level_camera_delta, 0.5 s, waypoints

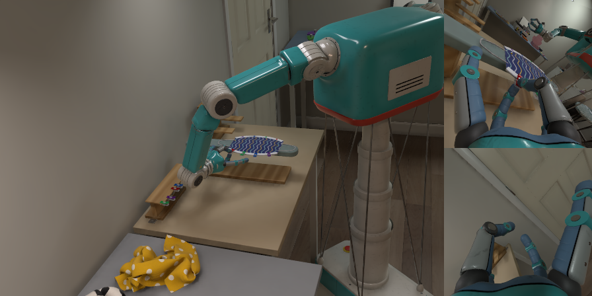R 356 742 2113, -76 9 64, 7 100 -6, 18, tips 0 -16 123, 96 0 108, 0 16 123, -92 0 112. L -60 860 1539, 61 11 79, 14 -99 3, 0, tips 0 7 121, 75 0 122, 0 -6 121, -76 0 122. Base. Camera 988, -5 48 88, 99 10 0

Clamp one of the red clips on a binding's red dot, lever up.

R500500500500500500501t500500500i500500500m500501500r496500496 L502500503t500499500i500500500m500501500r499500500 B500500500
